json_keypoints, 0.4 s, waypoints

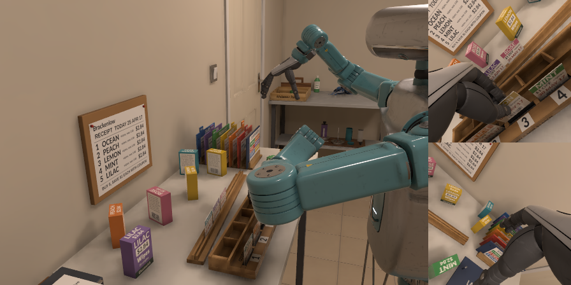R 458 -301 1176, 0 0 -100, 100 0 0, 96, tips 15 -12 123, 21 106 124, 4 106 125. L 428 63 936, 1 2 -100, -100 0 -1, 0, tips 15 -39 124, 21 -52 125, 4 -52 125. Base. Camera 229 940 1406, 35 -89 -30, -93 -35 -3
{"right": {"points": [457.7, -301.1, 1295.5, 399.7, -301.2, 1175.5, 515.7, -301.2, 1175.5], "thumb": [15.0, -12.0, 123.1], "index": [21.2, 105.6, 124.3], "middle": [4.0, 106.3, 125.3]}, "left": {"points": [427.1, 61.0, 1056.1, 418.4, 62.8, 936.0, 438.4, 62.9, 936.3], "thumb": [15.0, -39.2, 124.2], "index": [20.8, -51.6, 125.3], "middle": [3.7, -52.3, 125.2]}, "base": [0.0, 0.0, 0.000]}

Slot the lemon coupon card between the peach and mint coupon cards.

{"right": {"points": [457.8, -301.3, 1295.2, 399.8, -301.3, 1175.2, 515.8, -301.3, 1175.2]}, "left": {"points": [426.8, 60.0, 1036.4, 418.5, 62.4, 916.3, 438.5, 62.5, 916.6], "thumb": [15.4, -46.6, 121.9], "index": [20.4, -46.6, 123.3], "middle": [3.9, -49.8, 124.1]}, "base": [0.0, -0.1, 0.000]}
